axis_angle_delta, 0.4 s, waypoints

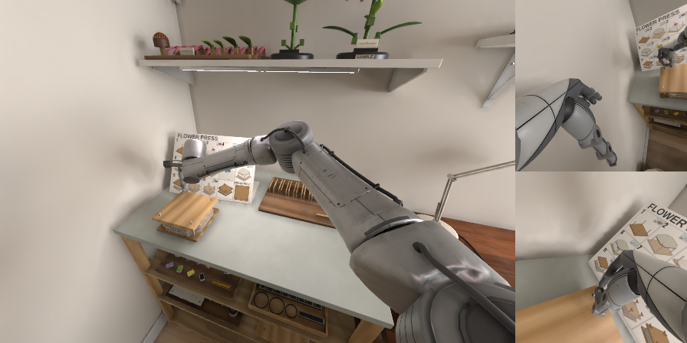R 844 -45 103, 0 21 -98, 100 0 0, 3, tips 17 36 123, 19 64 124, 7 48 72, -11 45 64. L 604 303 379, 0 0 -100, -100 0 0, 104, tips 9 10 133, 25 -112 135, 6 -113 135, -11 -113 131. Base. Head -27 30. Camera 137 -39 558, 77 -39 -51, -45 -89 0

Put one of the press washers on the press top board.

right position: 0.2 0.4 -1.4; rotation: 0.08 -0.95 -0.31 0.1; gripper: 0.0; thumb: -0.1 0.4 -0.1; index: 0.0 -0.4 -0.2; middle: 0.0 0.0 0.0; ring: 0.0 0.0 0.0
left position: 0.0 0.0 0.0; rotation: -0.11 -0.98 0.19 0.1
base: 0.0 0.0 0.0
